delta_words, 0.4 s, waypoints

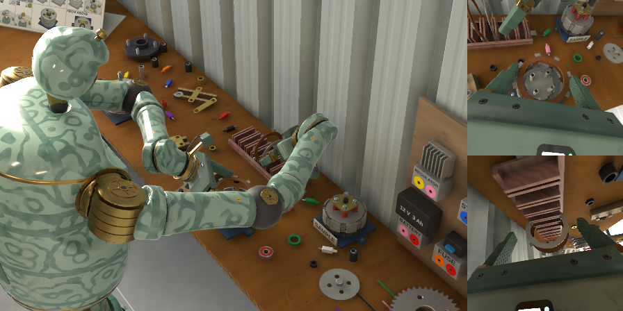R 84 1285 1492, -37 76 53, -83 0 -56, 110. L -50 1256 1337, 76 63 15, 20 0 -98, 92. Base. Camera 1363, -2 65 76, 100 4 0

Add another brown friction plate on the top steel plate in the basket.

R left 2 down 3 away 3 tipaway 0 L down 5 tipaway 0 close 5 B500500500
